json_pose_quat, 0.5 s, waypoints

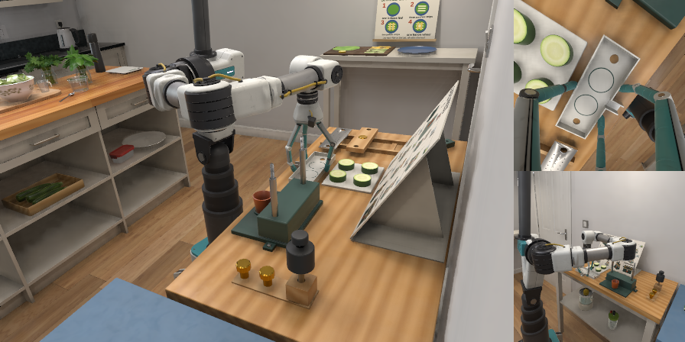R 411 27 15, 0 0 -100, -97 -24 0, 86, tips 0 -55 199, 38 27 199, -38 27 199. Base. Camera 1045 -836 539, -63 63 -44, 73 68 -8
{"arm": {"position": [0.411, 0.027, 0.015], "rotation": [0.001, -0.789, 0.615, 0.000], "gripper": 0.086, "thumb": [0.000, -0.055, 0.199], "index": [0.038, 0.027, 0.199], "middle": [-0.038, 0.027, 0.199]}, "base": [0.000, 0.000, 0.000]}

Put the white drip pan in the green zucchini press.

{"arm": {"position": [0.411, 0.026, 0.040], "gripper": 0.066, "thumb": [0.000, -0.032, 0.197], "index": [0.029, 0.007, 0.197], "middle": [-0.030, 0.008, 0.197]}}
